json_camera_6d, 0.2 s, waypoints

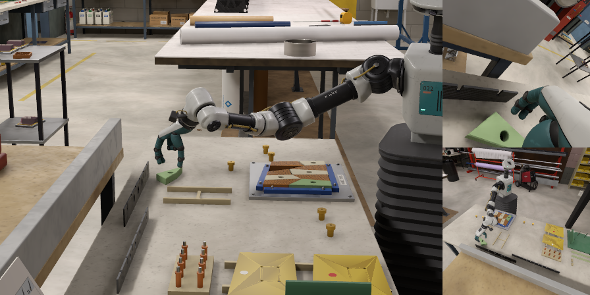R -157 42 2215, -1 96 27, -81 -16 56, 58, tips 15 10 125, 24 82 126, 7 83 126, -10 40 66, -21 39 59. Base. Camera 1473, 1 -96 -27
{"arm": {"position": [-0.157, 0.042, 2.215], "rotation": [-0.584, 0.213, -0.783, -0.812, -0.160, 0.562], "gripper": 0.058, "thumb": [0.015, 0.010, 0.125], "index": [0.024, 0.082, 0.126], "middle": [0.007, 0.083, 0.126], "ring": [-0.010, 0.040, 0.066], "little": [-0.021, 0.039, 0.059]}, "base": [0.000, 0.000, 0.000]}

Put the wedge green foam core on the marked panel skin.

{"arm": {"position": [-0.162, 0.066, 2.225], "rotation": [-0.570, 0.217, -0.792, -0.822, -0.156, 0.548], "gripper": 0.057, "thumb": [0.015, 0.010, 0.125], "index": [0.024, 0.083, 0.126], "middle": [0.006, 0.083, 0.126], "ring": [-0.010, 0.040, 0.067], "little": [-0.021, 0.039, 0.059]}, "base": [0.000, 0.000, 0.000]}
